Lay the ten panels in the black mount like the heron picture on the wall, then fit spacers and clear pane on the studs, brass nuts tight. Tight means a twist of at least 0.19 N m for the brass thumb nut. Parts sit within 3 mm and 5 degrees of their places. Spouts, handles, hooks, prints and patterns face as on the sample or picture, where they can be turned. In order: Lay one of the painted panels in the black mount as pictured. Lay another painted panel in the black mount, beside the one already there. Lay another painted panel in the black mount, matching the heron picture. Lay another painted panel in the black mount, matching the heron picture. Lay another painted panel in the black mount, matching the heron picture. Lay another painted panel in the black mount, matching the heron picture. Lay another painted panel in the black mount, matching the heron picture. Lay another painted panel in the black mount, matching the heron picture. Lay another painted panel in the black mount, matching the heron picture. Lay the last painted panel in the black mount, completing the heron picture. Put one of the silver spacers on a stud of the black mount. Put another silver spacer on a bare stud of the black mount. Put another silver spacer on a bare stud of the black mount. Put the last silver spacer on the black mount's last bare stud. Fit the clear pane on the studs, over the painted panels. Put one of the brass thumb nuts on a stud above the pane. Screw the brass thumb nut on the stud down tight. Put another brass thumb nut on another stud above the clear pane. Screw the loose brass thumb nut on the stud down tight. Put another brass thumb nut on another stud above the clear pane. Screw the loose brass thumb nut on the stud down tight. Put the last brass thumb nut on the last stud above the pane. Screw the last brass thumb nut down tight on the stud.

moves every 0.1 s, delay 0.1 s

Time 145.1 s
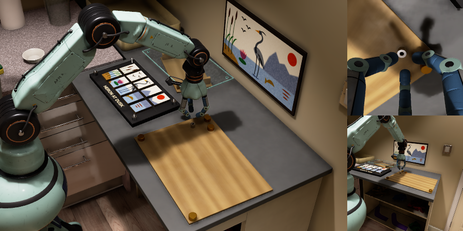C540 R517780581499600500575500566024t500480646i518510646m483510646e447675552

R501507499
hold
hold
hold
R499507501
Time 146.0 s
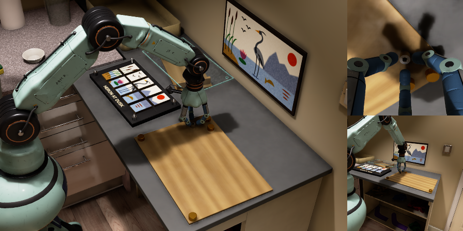C540 R517786581501600500575500566024t500480646i518510646m483510646e449677553

R500503500
hold
hold
Rt500504500i496498500m503498500
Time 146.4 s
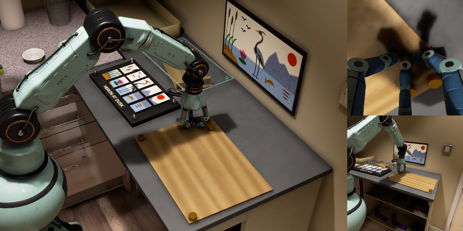C540 R516789581501600500575500566024t500480646i518510646m483510646e450678553

hold
Rt500504500m504498500
Rt500504500i496498500m504498500
Rt500504500i496498500m504498500
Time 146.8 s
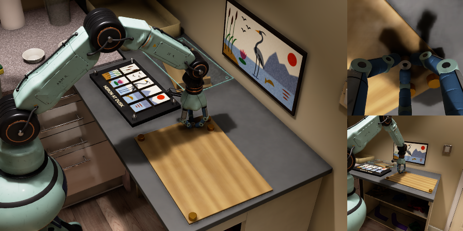C540 R516789581501600500575500566016t500484646i514508646m486508646e449678553

Rt500499500i499500500m501500500
Rt500502498i496497497m504498497
Rt500506497i492495495m508495495
Rt500509496i490494494m511494494
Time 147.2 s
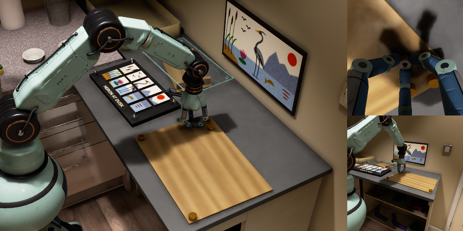C540 R516789581501600500575500566014t500484646i513507646m487507646e449678553

Rm510495495
hold
Rt500507497
hold
R500499500
R500492500
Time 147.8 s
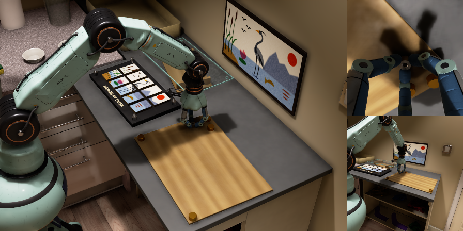C540 R516789581501600500575500566013t500485646i513507646m488507646e449678553

R499483502500499500500
R493472511500494501500
R486467523500487501500
R478476538500479500500
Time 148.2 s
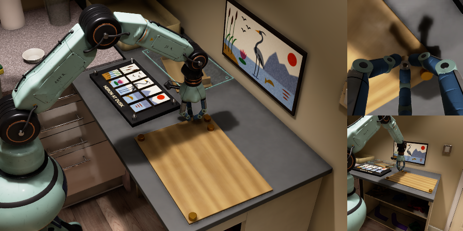C540 R513778586500600500568500573013t500485646i513507646m488507646e445674554

R471491549500473500500
R468499553500471501500
R468500553500470501500
R468500553501470500500
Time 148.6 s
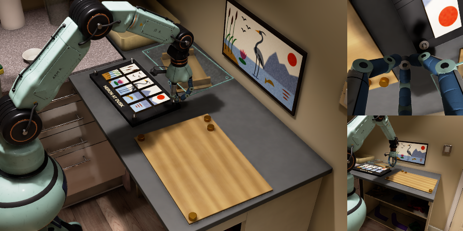C540 R502775605500600499537501593013t500485646i513507646m488507646e440672560

R468500553501471500500
R469500552500471500500
R468501553500470501500
R468501553501471501500
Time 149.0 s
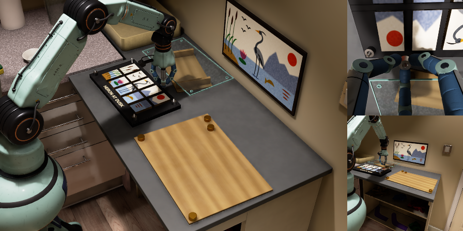C540 R486775631500600499488501599013t500485646i513507646m488507646e433676574

R468500553501470500500
R468500552501470500500
R468500553501471501500
R469501553501471501500
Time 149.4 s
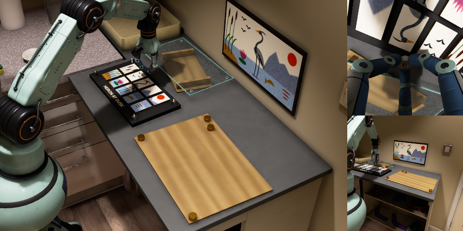C540 R474775652500600500450500586013t500485646i513507646m488507646e429681583

R469501552501471500500
R469501551501472500500
R472502546500475500500
R481505532500482500500
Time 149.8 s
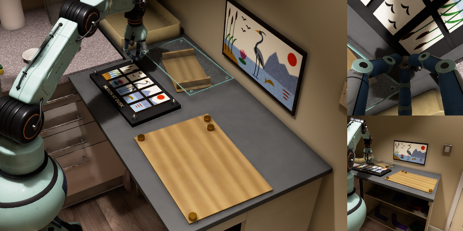C540 R460775674500600500419500558013t500485646i513507646m488507646e424693596

R489507519501489500500
R496505508
R499502502501499500500
hold
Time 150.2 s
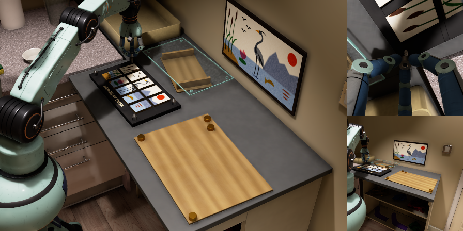C540 R456778681500600500411500545013t500485646i512507646m488507646e421702603

hold
hold
R499501500
hold
R499503500
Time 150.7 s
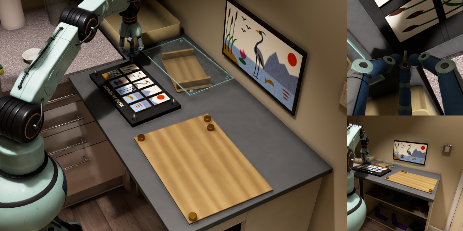C540 R456778681500600500411500546013t500485646i512507646m488507646e421701603

R499504500
R500505500i492494495m509494495
R500505500
R500505500
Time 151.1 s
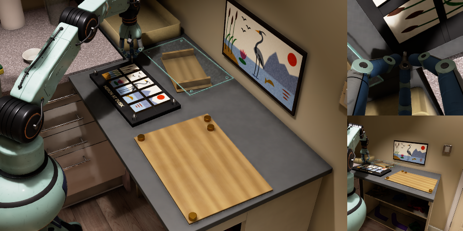C540 R456780681500600500411500546013t500485646i512507645m487507646e421702603

R500506500
R500506500
R500505500
R500505500
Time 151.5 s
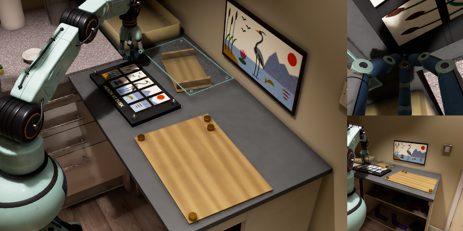C540 R455782681500600500411500546013t500485646i512507645m487506646e421703603

R500505500
R500505500
R500505500
R500505500
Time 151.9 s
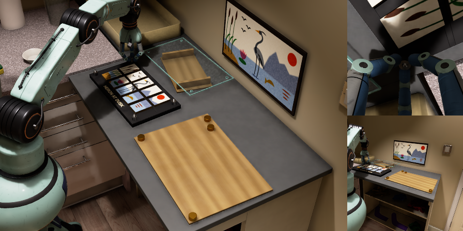C540 R455785681500600500411500546013t500485646i512507645m487506646e422704604

R500505500
hold
R500501500
hold
